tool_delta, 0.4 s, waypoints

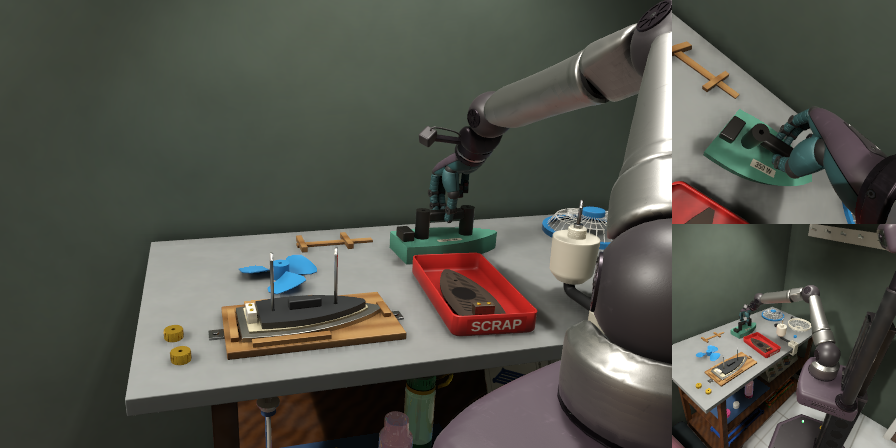R 218 343 1086, 0 100 0, -26 0 96, 21, tips 15 30 125, 24 66 125, 6 65 126, -10 41 66, -21 40 59. Base. Camera 426, 0 32 95, 100 -1 0

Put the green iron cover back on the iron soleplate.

R499500501500500500483t500511497i499495499m500494498r500500499l500500500 B500500500
